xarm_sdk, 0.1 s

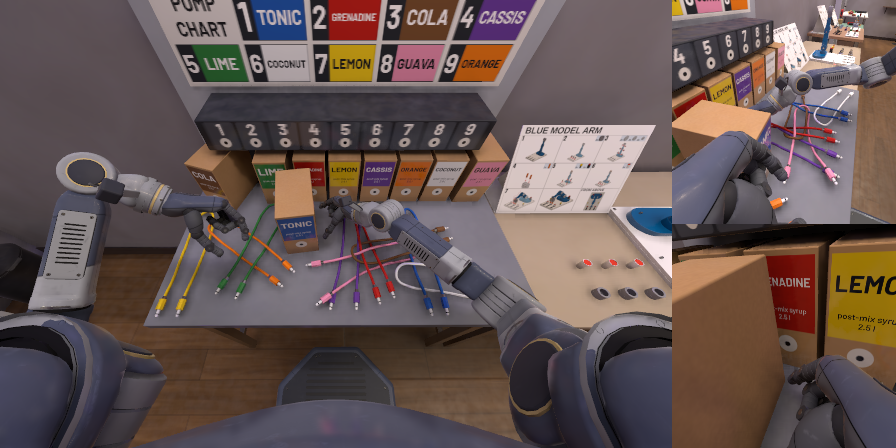R 538 40 843, -10 66 -74, 99 14 0, 72, tips 15 -12 123, 15 106 124, 6 44 74, -10 40 67, -21 39 60. L 349 220 1023, -47 -40 -79, -64 77 0, 26, tips 15 -19 124, 15 -75 125, 6 -44 75, -10 -40 66, -22 -39 59. Base. Head 0 55. Camera 105 1 1441, 57 0 -82, 0 -100 0
right.set_servo_cartesian([537.7, 39.7, 842.7, -179.8, -42.1, 98.1])
right.set_gripper_position(637)
right.move_thumb(15.1, -12.3, 123.0)
right.move_index(15.3, 105.6, 123.8)
right.move_middle(6.0, 43.8, 74.4)
right.move_ring(-10.0, 40.3, 66.5)
right.move_little(-21.0, 38.7, 59.9)
left.set_servo_cartesian([348.6, 220.2, 1023.1, -179.9, -38.2, -140.2])
left.set_gripper_position(229)
left.move_thumb(15.2, -18.5, 124.2)
left.move_index(14.9, -75.3, 125.1)
left.move_middle(6.2, -43.6, 74.5)
left.move_ring(-9.9, -40.3, 65.8)
left.move_little(-21.7, -39.3, 59.3)
base.move(0.0, 0.0, 0.0)
head.move(0.0, 55.0)

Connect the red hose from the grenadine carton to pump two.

right.set_servo_cartesian([536.7, 43.3, 843.0, -180.1, -42.1, 98.3])
right.set_gripper_position(635)
right.move_thumb(14.9, -12.0, 123.1)
right.move_index(15.6, 105.6, 124.2)
right.move_middle(5.8, 43.4, 75.2)
right.move_ring(-10.1, 40.5, 66.4)
right.move_little(-20.7, 38.6, 60.0)
left.set_servo_cartesian([348.7, 220.2, 1023.1, -179.9, -38.2, -140.2])
left.set_gripper_position(231)
left.move_thumb(15.2, -18.4, 124.2)
left.move_index(15.1, -75.3, 125.1)
left.move_middle(6.1, -43.6, 73.9)
left.move_ring(-9.7, -40.6, 66.4)
left.move_little(-21.5, -39.3, 59.2)
base.move(0.0, 0.1, 0.0)
head.move(0.1, 54.9)
